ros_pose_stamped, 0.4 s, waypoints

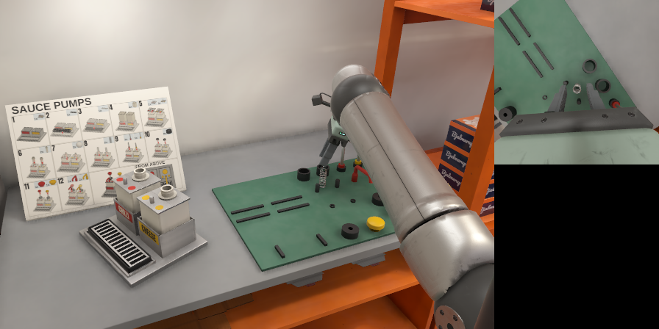R 717 -202 901, 17 29 -94, 87 -50 0, 38. Camera -176 382 1458, 81 -32 -48, -37 -93 -1
pose: {position: {x: 0.7166, y: -0.2024, z: 0.9014}, orientation: {x: -0.853, y: -0.492, z: -0.150, w: 0.085}}
gripper: {position: 0.0382}

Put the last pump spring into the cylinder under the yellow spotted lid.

pose: {position: {x: 0.7166, y: -0.2030, z: 0.8648}, orientation: {x: -0.853, y: -0.492, z: -0.150, w: 0.085}}
